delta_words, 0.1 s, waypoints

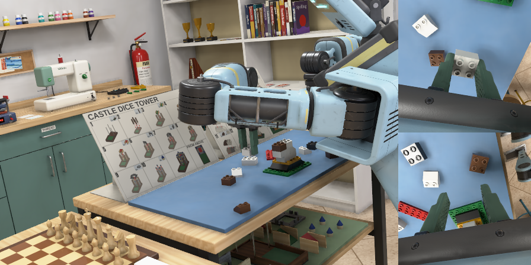R 343 390 1539, -1 100 1, 60 1 -80, 48. L 99 395 1378, -1 100 0, 65 0 -76, 31. Base. Camera 1328, -3 23 97, 99 12 0

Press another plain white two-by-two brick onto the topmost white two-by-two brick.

R right 70 down 20 away 50 cw 4 L right 70 up 20 away 50 ccw 1 close 31 B500500500
